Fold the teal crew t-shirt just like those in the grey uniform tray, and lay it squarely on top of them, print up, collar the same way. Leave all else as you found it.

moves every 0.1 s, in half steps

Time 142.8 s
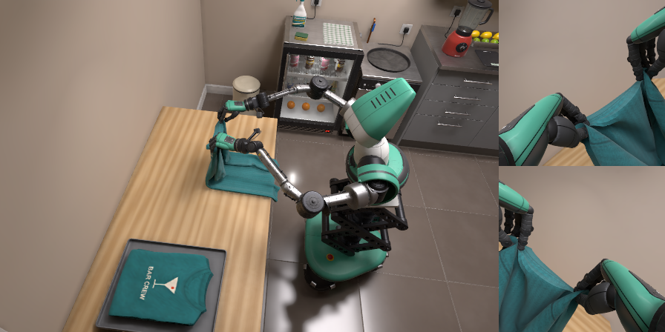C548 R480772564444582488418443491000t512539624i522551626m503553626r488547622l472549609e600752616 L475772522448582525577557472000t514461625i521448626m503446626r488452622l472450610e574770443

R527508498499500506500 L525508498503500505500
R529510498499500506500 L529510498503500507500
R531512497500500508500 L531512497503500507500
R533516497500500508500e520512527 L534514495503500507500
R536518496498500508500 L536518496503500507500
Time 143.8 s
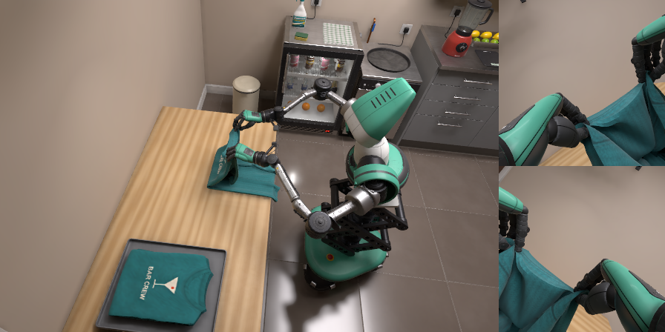C548 R499783562432572487428431494000t512540624i522551626m503553626r488547622l472549609e610764630 L494783519437572529568569476000t514461625i521448626m503446626r488452622l472450610e583782428

R546542494500500508500 L546542494504500507500
R546544494498500508500 L547544492504500507500
R546546494498500510500 L546546494502500509500
R548548495498500510500e523532516 L546546494502500509500
R548546495498500510500 L546544494504500509500
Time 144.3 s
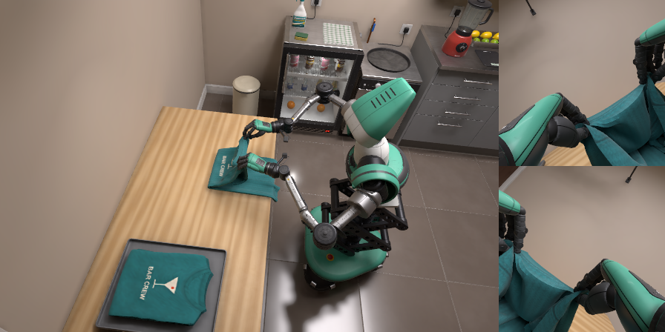C548 R512796561426566486434425495000t512540624i522551626m503553626r488547622l472549609e616774635 L506796518432566532563575479000t514461625i521448626m503446626r488452622l472450610e591792421

R546544494500500508500 L546544494504500509500
R545542494500500508500 L546542494504500509500e531524482
R545542494498500508500 L545540494504500507500
R545542494498502510500 L543540493503498507500
R542540495500502508500 L542538495503498507500t506462480
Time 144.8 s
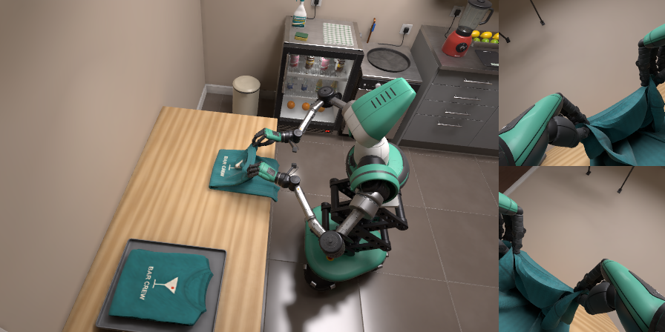C548 R524807559420559486441419496000t512540624i522551626m503553626r488547622l472549609e622782638 L518807516427559533557580482000t514461625i521448626m503446626r488452622l472450610e599800416

R540536497500500508500 L540536495504500509500
R538534496498500508500e514516503 L538534494504500509500
R536532494498500508500e510514502 L538530496503500507500
R534528495498500508500 L534528495503500507500
R531528497499500506500 L532528495503500507500
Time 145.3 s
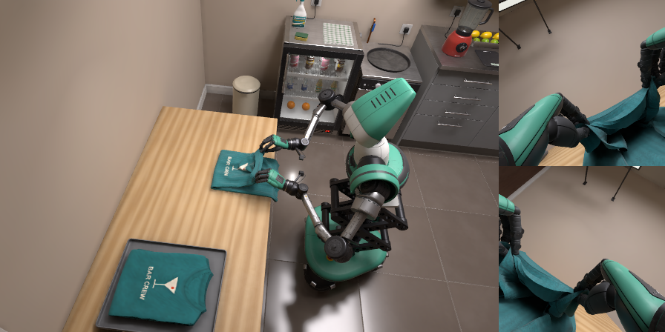C548 R534815558416553486447415497000t512540624i522551626m503553626r488547622l472549609e626787638 L528815515423553535551585484000t514461625i521448626m503446626r488452622l472450610e607805414

R530526497499500506500 L530526497503500507500
R530524497499500506500 L528524496503500505500
R526522496501500506500 L526522496503500505500e511504496
R523520497499500506500 L523518497501498504500
R521518499499502504500 L521516499501500504500
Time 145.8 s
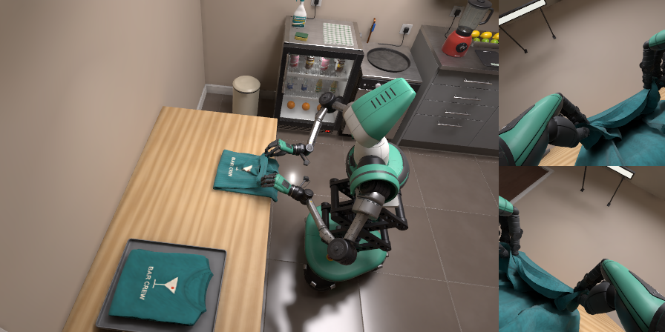C548 R541821557414548486452413498000t512540624i522551626m503553626r488547622l472549609e628792638 L535821514420548535547587486000t514461625i521448626m503446626r488452622l472450610e611807413

R519516498499502504500 L519514498501500504500
R513508497500500502500 L511510496501500502500
R504502499 L504504499
hold
hold
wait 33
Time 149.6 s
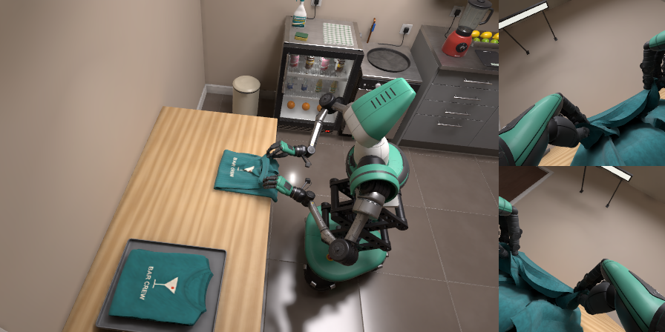C548 R543823557413547486453412498000t512540624i522551626m503553626r488547622l472549609e629793638 L537823514419547536545588486000t514461625i521448626m503446626r488452622l472450610e613808412

R506502499500500502500 L506500499501500502500
R512504501499500506500 L513502497501500504500
R518506500500500508500 L517506496503498507500
R520506501500500508500 L520506494504498507500
R521508499498500508500e500506498 L524508493504500509500
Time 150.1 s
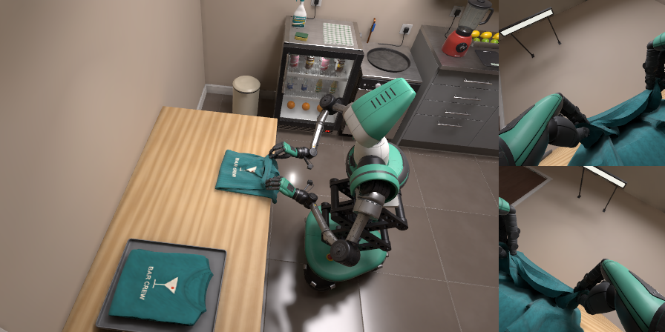C548 R546824557410542486458409499000t512540624i522551626m503554626r488547622l472549609e630795638 L541824513417542537541591489000t514461625i521448626m503446626r488452622l472450610e614809412

R523508499498502508500e499506498 L524506493502500509500
R523508499498502510500 L524508495502498509500
R523506499498500510500 L522506495504500507500
R518506500 L519506496504500507500
R514504501501500504500 L515504497
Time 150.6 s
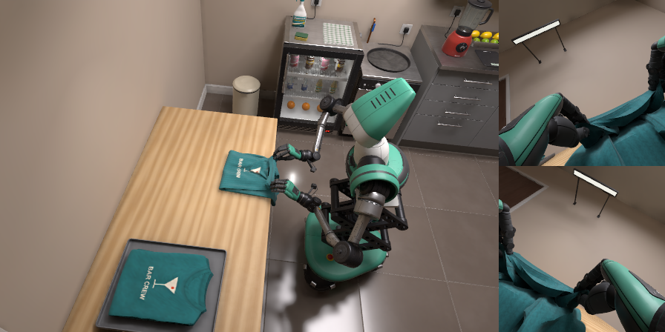C548 R552826556408536486464407500000t512540624i522551626m503554626r488547622l472549609e631797637 L547826512414535537534594491000t514461625i521448626m503446626r488452622l472450610e617811411

R508502500499500504500 L509502498501500502500
hold
hold
hold
hold
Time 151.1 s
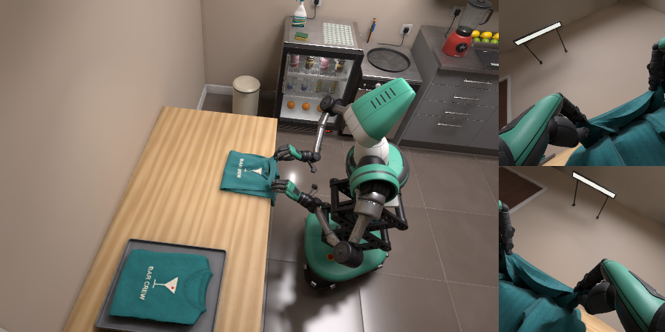C548 R552826556407534486465406501000t512540624i522551626m503554626r488547622l472549609e631798637 L547826512414534538534594492000t514461625i521448626m503446626r488452622l472450610e618811411

hold
hold
hold
hold
hold
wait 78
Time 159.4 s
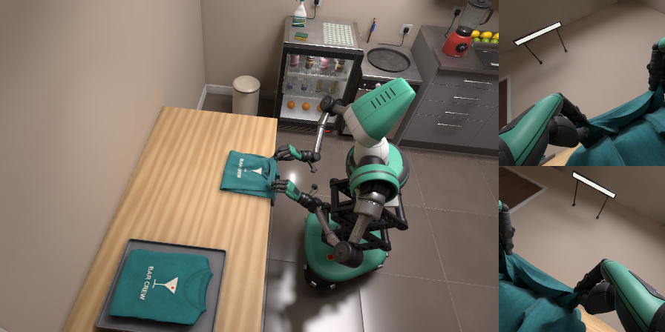C548 R552826556407534486465406501000t512540624i522551626m503554626r488547622l472549609e631798637 L547826512414534538534594492000t514461625i521448626m503446626r488452622l472450610e618811411

R492492500500500498500 L492490500498500500500
R483482502501500496500 L484482500499500498500
R479476503501500496500 L477476501499500496500
R479476503501500496500 L475474500499500496500
R476472505501500494500 L475474502497500495500
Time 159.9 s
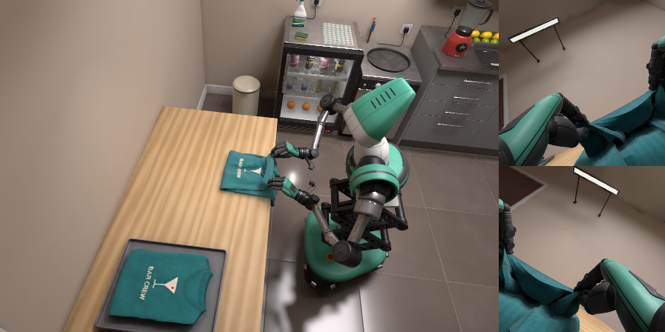C548 R547821557408537486462407500000t512540624i522551626m503554626r488547622l472549609e630795638 L542821512415537537537593490000t514461625i521448626m503446626r488452622l472450610e616809411

R472468504501500494500 L470470503497500495500
R470466503501500494500 L469466503497500493500
R468464505501500494500 L467464503497500493500e479482501
R464462506501500494500 L462462504497500493500e475482502
R462458506502500492500 L460460505497500493500e474484504
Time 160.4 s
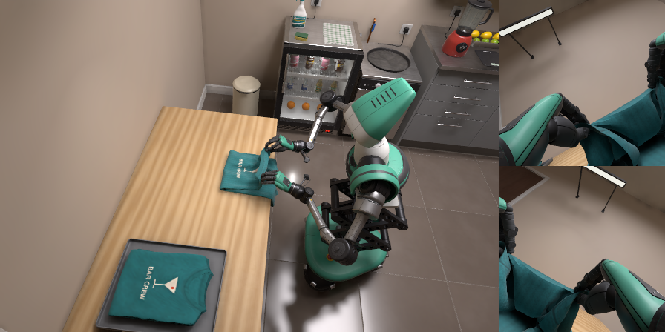C548 R538812558411543486457410499000t512540624i522551626m503554626r488547622l472549609e629790639 L533812513418544537542590488000t514461625i521448626m503446626r488452622l472450610e611805412

R457454507500500492500 L456456504497500493500
R454450506500500492500e485468503 L452450503497500493500
R451448507502500492500e482468500 L450448505496500493500
R447444506502500492500e480468497 L449446507496500493500
R445442506500500492500 L445444506498500491500
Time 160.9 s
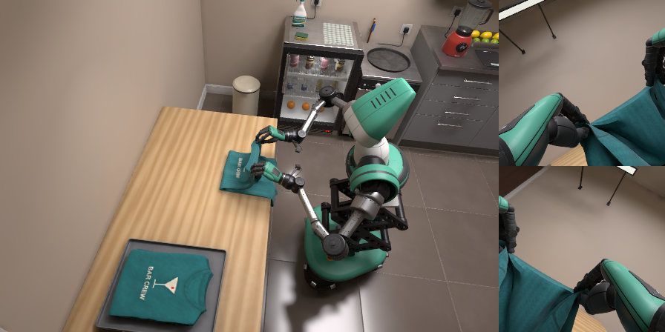C548 R525798560415550486450414498000t512540624i522551626m503554626r488547622l472549609e624783639 L519798515421550535548586485000t514461625i521448626m503446626r488452622l472450610e603801414

R443440507502500492500 L443440505498500491500
R442440509502500490500 L443440507496500493500
R443438507502500490500 L443440507496500493500
R445440508502500492500e474460488 L443440507496500491500e458456521
R445440508500500492500 L443440505496500491500
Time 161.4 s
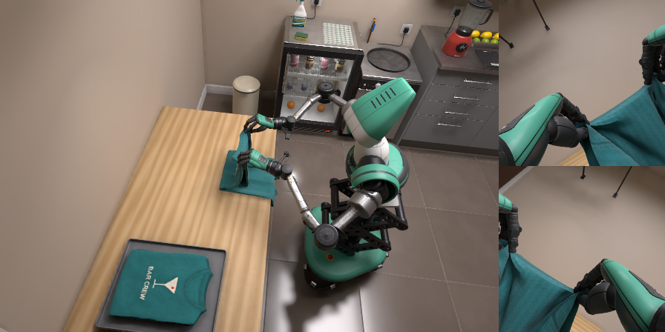C548 R509783562419557486443418497000t512540624i522551626m503554626r488547622l472549609e618774636 L504782517426557534555582482000t514461625i521448626m503446626r488452622l472450610e592792420

R445442508500500490500 L443442505496500491500
R445444508502500490500 L445446506496500491500
R447444508502500492500 L447446506496500491500
R449446507502500492500 L450448505496500493500
R453450508502500490500e477454474 L450450505497500493500e473454529
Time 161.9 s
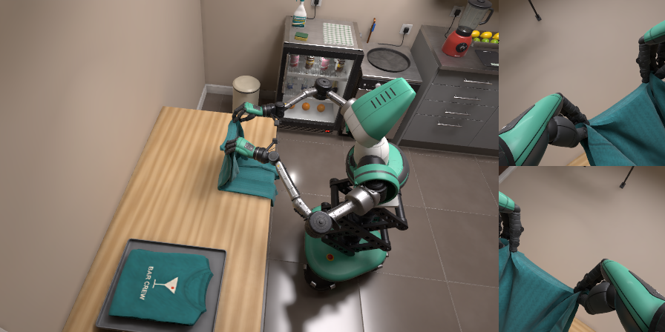C548 R495768564425564486436424495000t512540624i522551626m503553626r488547622l472549609e610764631 L490768519431564532561576479000t514461625i521448626m503446626r488452622l472450610e583781427

R455452506502500490500e478452472 L452452503498500491500
R457456507502500492500e482458473 L456456504496500491500
R459460507502500492500 L460460503496500493500
R462462506502500492500 L462462504496500493500
R466466505502500492500 L465466502496498493500
